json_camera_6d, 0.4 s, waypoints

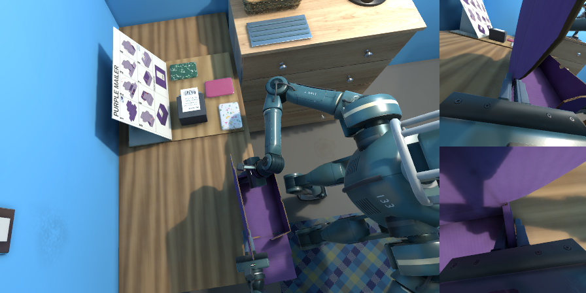R 90 132 1035, -44 35 83, -23 -93 28, 13. L 99 320 929, -15 -87 47, 99 -17 0, 7. Base. Camera 1822, -5 -35 -94
{"right": {"position": [0.090, 0.132, 1.035], "rotation": [-0.870, 0.064, -0.489, -0.225, -0.934, 0.279], "gripper": 0.013}, "left": {"position": [0.099, 0.320, 0.929], "rotation": [-0.080, -0.463, -0.883, 0.985, -0.171, 0.000], "gripper": 0.007}, "base": [0.000, 0.000, 0.000]}

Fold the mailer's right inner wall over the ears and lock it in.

{"right": {"position": [0.090, 0.135, 1.066], "rotation": [-0.861, 0.056, -0.505, -0.191, -0.957, 0.219], "gripper": 0.013}, "left": {"position": [0.097, 0.321, 0.931], "rotation": [-0.085, -0.464, -0.882, 0.985, -0.170, -0.006], "gripper": 0.006}, "base": [0.000, 0.000, 0.000]}
